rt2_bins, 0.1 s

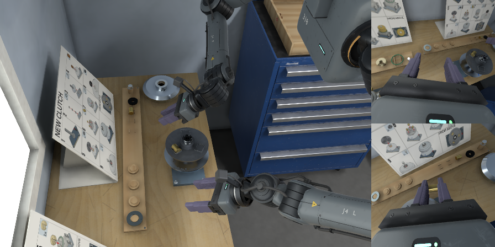R 484 -58 147, 72 -18 -67, -26 -97 -2, 25. L 424 287 214, 75 -33 -57, -41 -91 0, 60. Base. Camera 526 782 1073, -9 -65 -75, -99 10 3

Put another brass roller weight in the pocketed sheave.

0 115 141 135 129 132 121 205 128 128 128 128 128 128 92 128 128 128
